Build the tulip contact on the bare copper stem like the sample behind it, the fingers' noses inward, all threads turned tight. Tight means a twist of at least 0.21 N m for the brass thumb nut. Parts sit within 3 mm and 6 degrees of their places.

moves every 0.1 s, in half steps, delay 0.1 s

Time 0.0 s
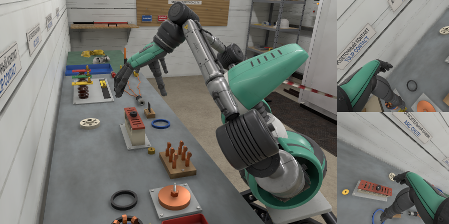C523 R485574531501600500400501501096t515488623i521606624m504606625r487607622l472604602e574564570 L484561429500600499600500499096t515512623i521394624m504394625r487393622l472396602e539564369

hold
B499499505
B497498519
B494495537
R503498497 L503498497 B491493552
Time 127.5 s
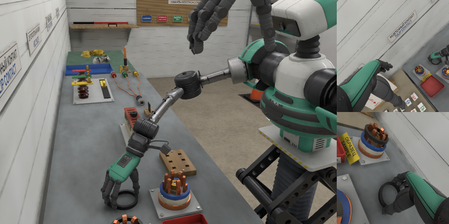C523 R471646422500600499432500426077t515500626i521592626m504592625r488589622l472590609e522583516 L525516356500600500599500511096t515512623i521394624m504394625r487393622l472396602e591539347

R500480500i499496500e495484504
R500456500
R500428500
R503408500
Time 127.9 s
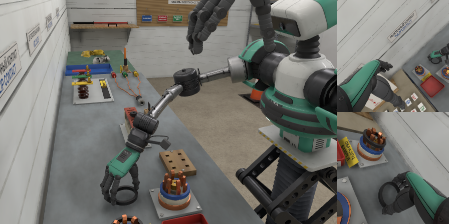C523 R471640422500600500432500427077t515500626i521592626m504591625r488589622l472589609e521580517 L525516356500600500599500511096t515512623i521394624m504394625r487393622l472396602e591539347

R508394501
R523396499e491454515
R558426502e496466524
R592464502e500484528
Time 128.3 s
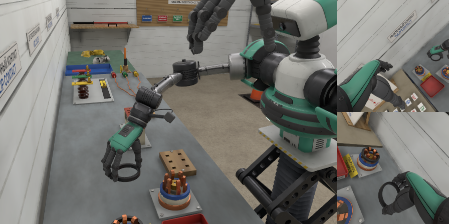C523 R474618422500600499432499427077t515500626i521592626m504591625r488588622l472589609e519572520 L525516356500600500599500511096t515512623i521394624m504394625r487393622l472396602e591539347

R611488502e503496529
R613498503e502502522
R605502502e502504512
R591504501e501506504
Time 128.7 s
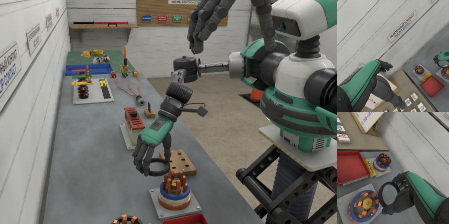C523 R498616422500600499432499427077t515500626i521592626m504591625r488588622l472589609e520570526 L525516356500600500599500511096t515512623i521394624m504394625r487393622l472396602e591539347

R561510499e502508499
R536516499e502508499
R516514500t498509501i500495501r500499500l500501500
hold
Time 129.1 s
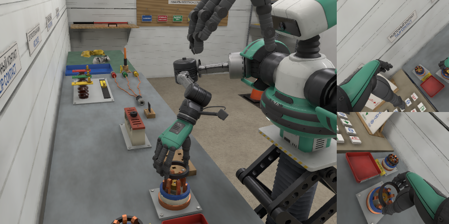C523 R509618422500600499432500427077t515500626i521592626m504591625r488588622l472589609e520571526 L525516356500600500599500511096t515512623i521394624m504394625r487393622l472396602e591539347

hold
hold
R500504500
R500512500t501510501i500496500
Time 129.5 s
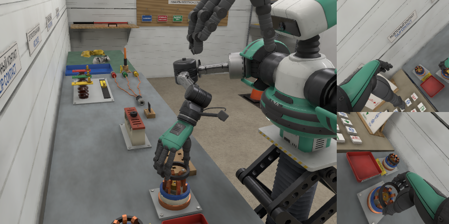C523 R509619422500600500432500427077t514500626i521591626m504591625r488588622l472590609e520572526 L525516356500600500599500511096t515512623i521394624m504394625r487393622l472396602e591539347

R501516502
R501514502
R500514500
R500516500
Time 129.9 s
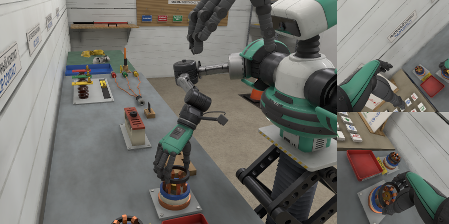C523 R509622422501600500432500427077t515500626i521591626m504591625r488588622l472590609e520573527 L525516356500600500599500511096t515512623i521394624m504394625r487393622l472396602e591539347

R500516500
R500516500
R500516500
R501516502
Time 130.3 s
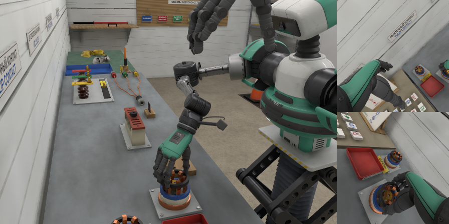C523 R509626422501600500432500426077t515500626i521591626m504591625r488588622l472590609e521575526 L525516356500600500599500511096t515512623i521394624m504394625r487393622l472396602e591539347

hold
R500502500
hold
hold
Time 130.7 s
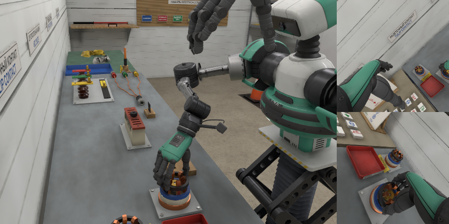C523 R509628422500600499432500426077t515500626i521591626m504591625r488588622l472590609e521576527 L525516356500600500599500511096t515512623i521394624m504394625r487393622l472396602e591539347

Rt500507501i500497500m501496500
R500494500t500502500i500499500m500499500
R501476502t500499500i500501500m500501500r500501500
R501454507t500499500i500501500m500501500r500502500l500501499
R505436532t500499500i500502500m500502500r500503500l500502499e498466530
R513428560t500493499i500508500m500511500r500511500l500510496e504460556
